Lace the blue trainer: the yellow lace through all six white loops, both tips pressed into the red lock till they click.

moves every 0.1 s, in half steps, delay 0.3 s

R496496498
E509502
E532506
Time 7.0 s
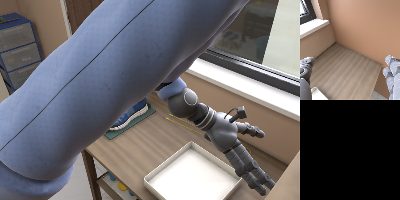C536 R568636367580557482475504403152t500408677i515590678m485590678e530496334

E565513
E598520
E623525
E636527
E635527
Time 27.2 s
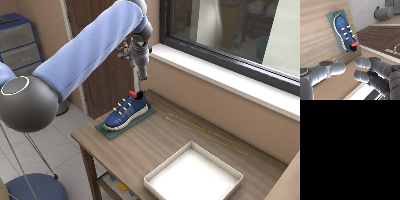C536 R481639496489585551470448580018t500479658i515519660m485519660e429581362

R495484524491506506500e517462532
R495486519490506506500e517464530
R496482517490506506500e516464528
R496484517489506505500e514462529
R498484516491508504500e511462528
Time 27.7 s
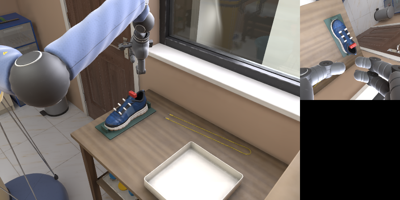C536 R480636502485588545479453586018t500479658i515519660m485519660e435572371

R499480513491508504500e509460529
R499480509489508505500e507454527
R499482507488508503500e507460527
R502478506490508502500e504458526
R502478504490510502500e502456525
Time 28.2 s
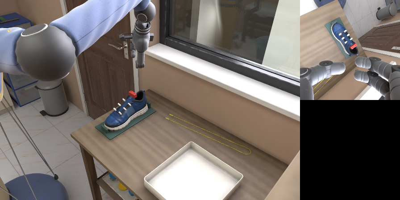C536 R481632506483591537487460591018t500479658i515519660m485519660e438560379

R503478501490510502500e502458525
R502478499489510500500e502462525
R504476498489510500500e499458524
R503476497489510500500e497456525
R503476497489510500500e496458523
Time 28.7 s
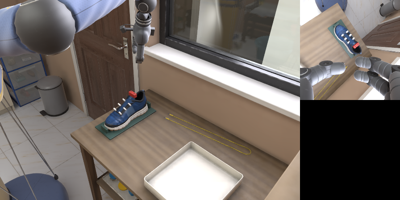C536 R482628506484594530496469595018t500479658i515519660m485519660e439548386

R502476495489510500500e496462521
R504474494491510499500e493460520
R505476491491510499500e492462518
R505474491490512497500e493464520
R505474491490512497500e490464519
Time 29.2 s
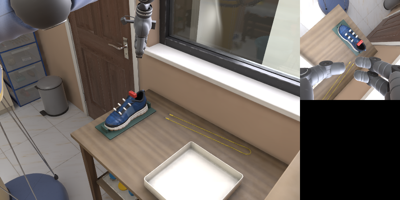C536 R484622505486597522506479598018t500479658i515519660m485519660e437536391

R505472491491510499500e490464517
R504474490493510499500e490466517
R504474488492510497500e488468513
R502474488492510497500e491470515
R503474490493510499500e492470516
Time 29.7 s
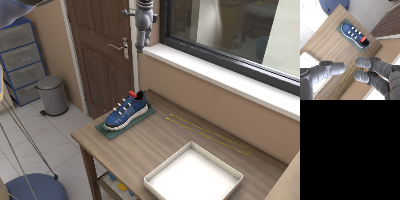C536 R487615502489598516516486598018t500479658i515519660m485519660e434525396

R504474490493510499500e489472515
R504474488492510497500e488474513
R504474488494510496500e489474511
R502476488495510498500e489476511
R502476488495508498500e490478513
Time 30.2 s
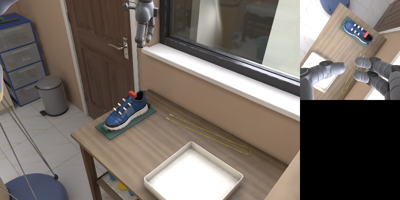C536 R489609498492599510525492597018t500479658i515519660m485519660e430516399

R502476488495508498500e490478513
R503476490495508498500e491480510
R500480489495508498500e493484509
R500480489495508498500e492484507
R501480491497506497500e492484507
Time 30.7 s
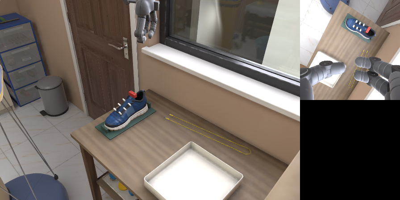C536 R490603494495600506533496594018t500479658i515519660m485519660e426508401

R501482491497506497500e492486507
R499482492497506497500e492488507
R500482494497506499500e494490507
R500484494497506499500e497492508
R500486494497504499500e498494505
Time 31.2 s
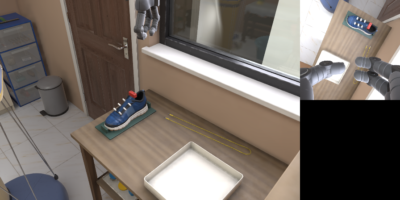C536 R492599491498600503539498592018t500479658i515519660m485519660e423503403

R498488494497504499500e498494505
R498488496e497496503
R497490497499502498500e499498503
R497492497499502498500
R497492499
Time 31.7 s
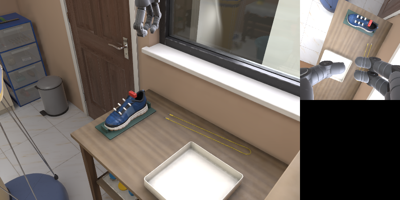C536 R492596489498600501543500590018t500479658i515519660m485519660e421499404

hold
R496496502
hold
hold
R496498502
R496502502
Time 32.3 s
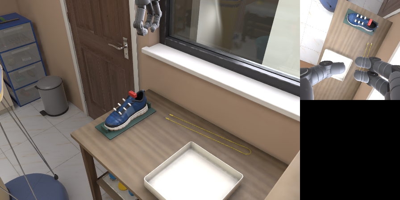C536 R493595488499600501544500590018t500479658i515519660m485519660e420498404

R496508502e504514505
R496516502e502522506
R496522502e504530505
R496526502e505536502
R496534502e505542502
R496540502e505546502
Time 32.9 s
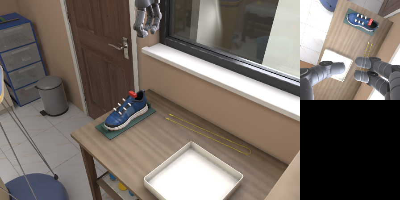C536 R493597488499600501544500590018t500479658i515519660m485519660e420501404

R496544502e507550501
R496548502e508554499
R496546502e507552501
R496542500e505550502
R496540502e505548502
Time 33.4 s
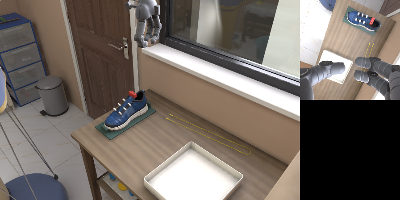C536 R493608488499600501544500590018t500479658i515519660m485519660e420511404

R494538502e505546502
R494540502e505548502
R496540502e505548502
R498540501e507548501
R498536501e505544502
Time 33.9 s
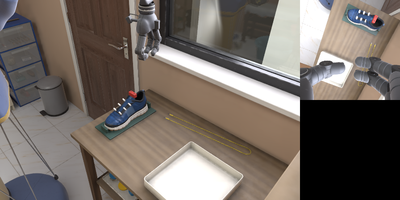C536 R493621488499600501544500590018t500479658i515519660m485519660e420523404

R496534502e505544502
R494534502e505544502
R496534502e505544502
R496540500e505546502
R496540502e505546502
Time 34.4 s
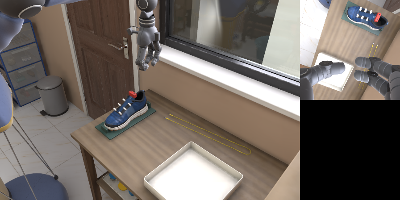C536 R493632488499600501544500590018t500479658i515519660m485519660e420535404

R496538502e505546502
R498534501e505544502
R496536502e505544502
R496536502e505544502
R496536502e505544502
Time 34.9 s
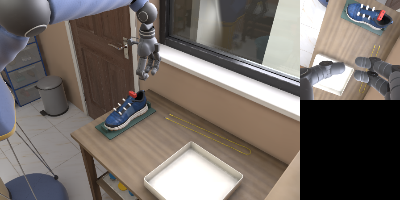C536 R493644488499600501544500590018t500479658i515519660m485519660e420546404

R496534502e503544503
R496538502e505546502
R498538501e505546502
R498540501e505546502
R496536500e505546502
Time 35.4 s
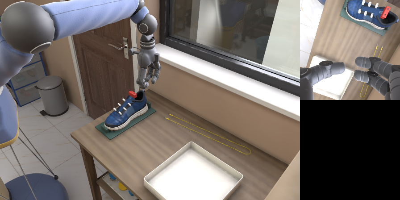C536 R492654488499600501544500590018t500479658i515519660m485519660e420557404

R496536500e505546502
R496538502e505546502
R496540502e505546502
R498540501e505546502
R498538501e505546502
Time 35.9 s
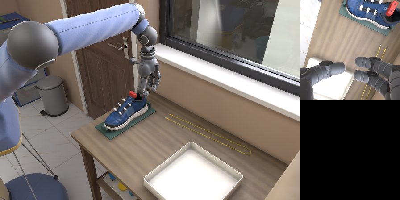C536 R492666488499600501544500590018t500479658i515519660m485519660e420568404

R496538502e505546502
R496536502e505546502
R496538502e505546502
R496538502e505546502
R498538501e505546502
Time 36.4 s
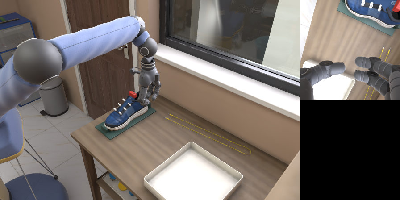C536 R493677488499600501544500590018t500479658i515519660m485519660e420580404

R498536501e505544502
R496534502e503542503
R496528502e502540504
R496522502e502536504
R498514501e503526503
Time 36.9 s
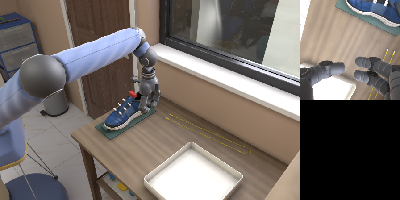C536 R493688488499600501544500590018t500479658i515519660m485519660e420591404

R498508501e505516502
Re505510502
hold
hold
hold
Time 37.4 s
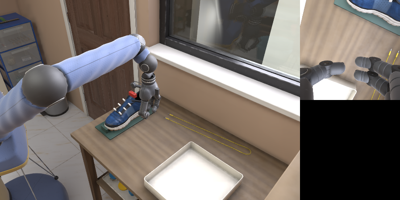C536 R493694488499600501544500590018t500479658i515519660m485519660e420598404

E494498
E474491
E443481
E409470
E380461
E362455
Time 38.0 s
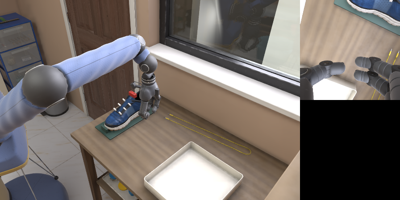C536 R493695488499600501544500590018t500479658i515519660m485519660e420598404

E357453
R497498500498502499500 E366456
E387463
R497498501500500500500 E420474
hold
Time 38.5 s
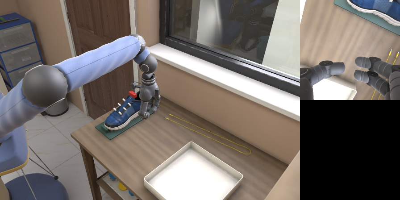C536 R493695488499600501544500590018t500479658i515519660m485519660e420598404

hold
R496496501
hold
hold
hold
